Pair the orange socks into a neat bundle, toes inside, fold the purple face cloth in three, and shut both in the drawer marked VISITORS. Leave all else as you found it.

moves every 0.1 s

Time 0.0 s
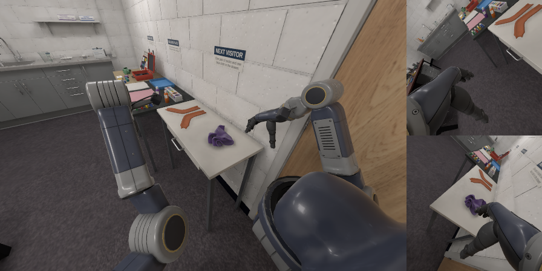C538 R555583355500600500443500582096t515488623i521606624m504606625r487607622l472604602e600591296 L439580346499600500557500418096t515512623i521394624m504394625r487393622l472396602e478582275 E466538

R500499498 L500499498
R500497498 L500497498
R500491499e500493500 L500492499e500492500
R499484499e499485500 L499485499e500485500
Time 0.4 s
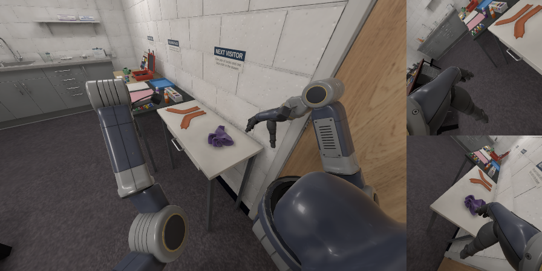C538 R556583355500600500443500582096t515488623i521606624m504606625r487607622l472604602e600591296 L439579345499600499557500418096t515512623i521394624m504394625r487393622l472396602e478582275 E466538

R499478498e500479500 L499478498e500479500
R499474498e500476502 L499473498e499476501
R500472498e500475503 L500472498e499474502
R500476499e500478501 L500476499e500477501
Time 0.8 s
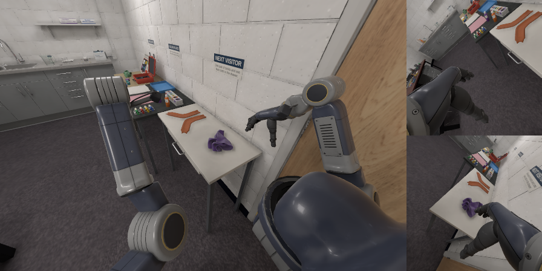C538 R555581355500600500443500582096t515488623i521606624m504606625r487607622l472604602e600591297 L439578345499600500557500418096t515512623i521394624m504394625r487393622l472396602e478582276 E466538

R500480499e500480500 L500480499e500480500
R500481499e500481500 L500481498e500481500
R500481498e499482500 L500481498e500482500
R500479498e499481500 L500480498e500480500
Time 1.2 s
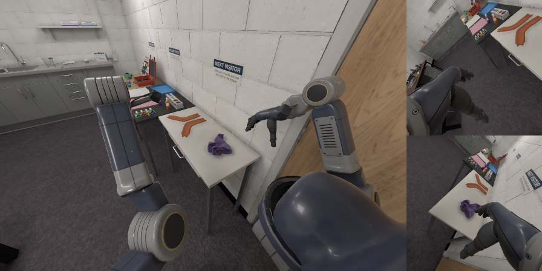C538 R555582355500600500443500582096t515488623i521606624m504606625r487607622l472604602e600591296 L439578345499600499557500418096t515512623i521394624m504394625r487393622l472396602e478582275 E466538

R500478498e500479500 L499479498e500479500
R499479499e500480500 L499480498e500480500
R499485499e499485498 L500484499e500484499
R500492498e498492498 L500492499e500490499
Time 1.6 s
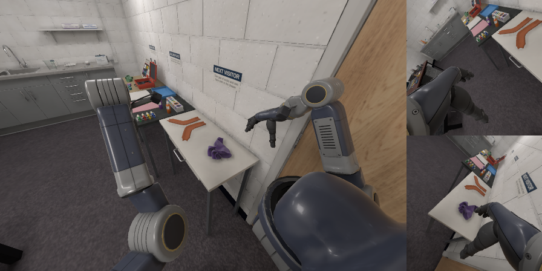C538 R555583356500600500443500582096t515488623i521606624m504606625r487607622l472604602e600591296 L439579346499600499557500418096t515512623i521394624m504394625r487393622l472396602e478583275 E466538

R500497498e499498499
hold
hold
hold
hold
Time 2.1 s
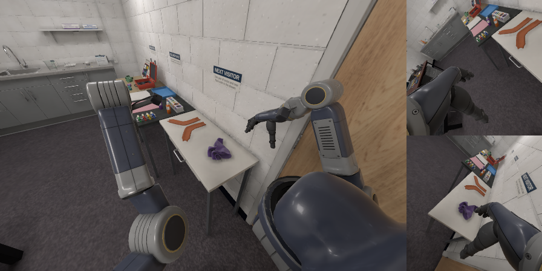C538 R555584355500600500443500582096t515488623i521606624m504606625r487607622l472604602e600591296 L439580346499600499557500418096t515512623i521394624m504394625r487393622l472396602e478583275 E466538

L498499497
L493500497
L485502495501499501500e488508502
L475505493502498501500e480514503
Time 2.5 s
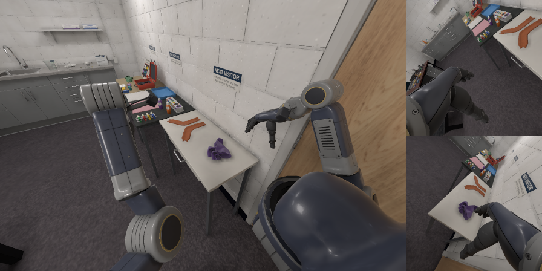C538 R555584355500600500443500582096t515488623i521606624m504606625r487607622l472604602e600591296 L434581345498600500557501418096t515512623i521394624m504394625r487393622l472396602e475584275 E466538

L467508490502498502500e474519502
L462510486502499503500e467524500
L459511482502499503500e462527497
L457514478502500503500e458529493
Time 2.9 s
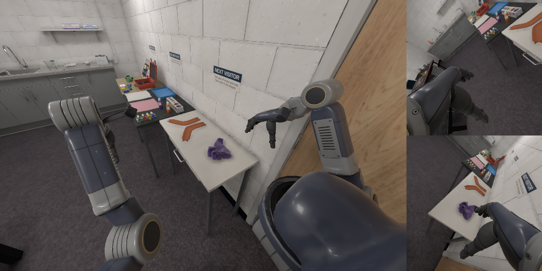C538 R555583355500600500443500582096t515488623i521606624m504606625r487607622l472604602e600591296 L417586339494600503559506419096t515512623i521394624m504394625r487393622l472396602e462594275 E466538

L458517474501502504500e455531487
L462520470500504505500e454533481
L467523466499506505500e455533475
L474526463497508504500e458532469
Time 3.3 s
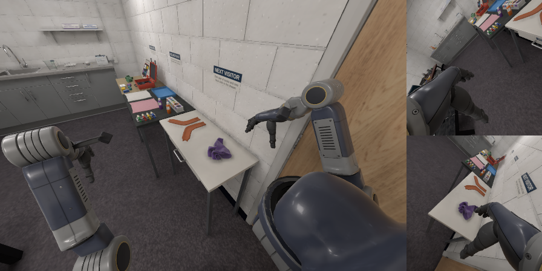C538 R556583355500600500443500582096t515488623i521606624m504606625r487607622l472604602e600591296 L403594328488599504553510416096t515512623i521394624m504394625r487393622l472396602e443609267 E466538

L481528461496509503500e463530464
L490530460495511501500e470528460
L498531459495512499500e477526458
L505530460495513498500e483523458
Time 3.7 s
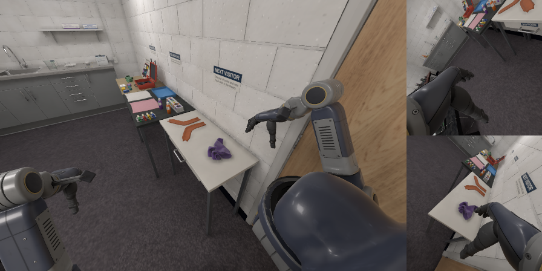C538 R556583356500600500443500582096t515488623i521606624m504606625r487607622l472604602e600591296 L398609309486599499537504407096t515512623i521394624m504394625r487393622l472396602e430622250 E466538

L511528462495513497500e489520460
L515524465496512496500e495516464
L517520469497512496500e499513468
L517516473497510496500e502510473
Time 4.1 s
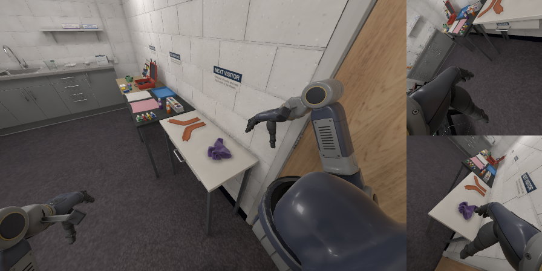C538 R556583356500600500443500582096t515488623i521606624m504606625r487607622l472604602e600591296 L405619295490599496519498402096t515512623i521394624m504394625r487393622l472396602e427630233 E466538

L516512478498508496500e503507479
L513508484499506496500e503505485
L508505490499504497500e502503492
L504502495e500501497
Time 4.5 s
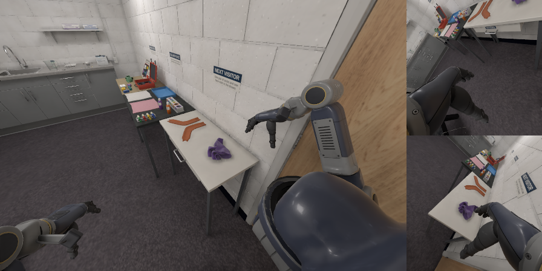C538 R556583356500600500443500582096t515488623i521606624m504606625r487607622l472604602e600591296 L410622289494600495511495401096t515512623i521394624m504394625r487393622l472396602e429632226 E466538

L501501497
hold
L499499499500501500500
hold
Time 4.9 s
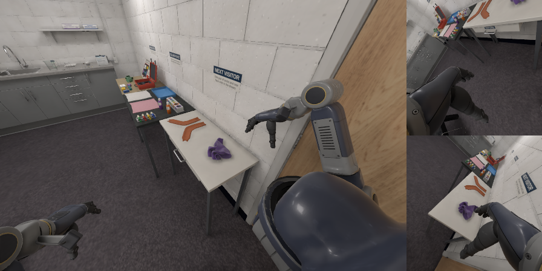C538 R556583356500600500443500582096t515488623i521606624m504606625r487607622l472604602e600591296 L411622289494600494510495401096t515512623i521394624m504394625r487393622l472396602e428632225 E466538

B501501499
B503503497
B506505494
B510508490
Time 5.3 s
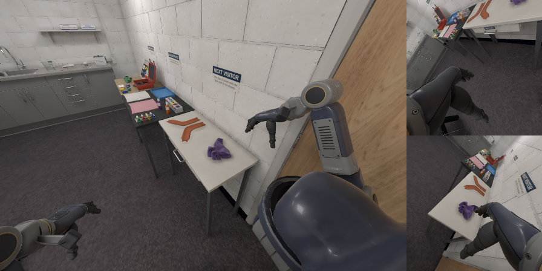C538 R555583356500600500443500582096t515488623i521606624m504606625r487607622l472604602e600591297 L410622289494600494510495401096t515512623i521394624m504394625r487393622l472396602e428632225 E466538

B514512486
B517515483
B520517480
B523520477
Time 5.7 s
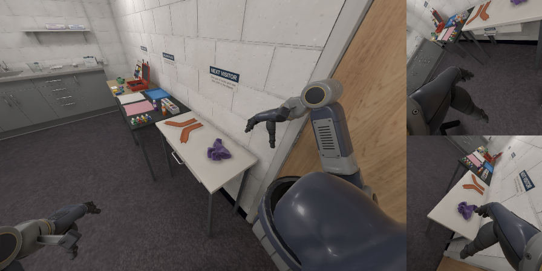C538 R555583356500600500443500582096t515488623i521606624m504606625r487607622l472604602e600591297 L410622289494600494510495401096t515512623i521394624m504394625r487393622l472396602e428632226 E466538

B526523474
B529525470
B533527467
B536530465
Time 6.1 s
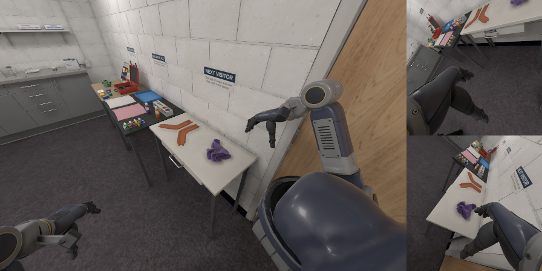C538 R555583356500600500443500582096t515488623i521606624m504606625r487607622l472604602e600591297 L410622289494600494510495401096t515512623i521394624m504394625r487393622l472396602e428632226 E466538

B538532463
B541534460
L500500498 B543536457
B545537454
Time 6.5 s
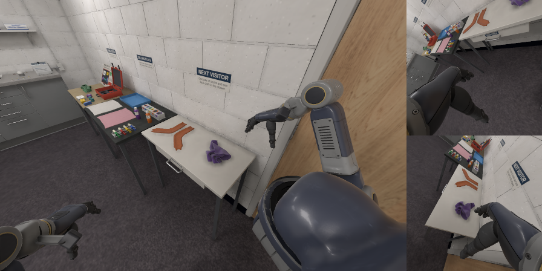C538 R555583356500600500443500582096t515488623i521606624m504606625r487607622l472604602e602591298 L410622289494600494510495401096t515512623i521394624m504394625r487393622l472396602e431632224 E466538

B548539453
B550541451
B552542449
B553543448
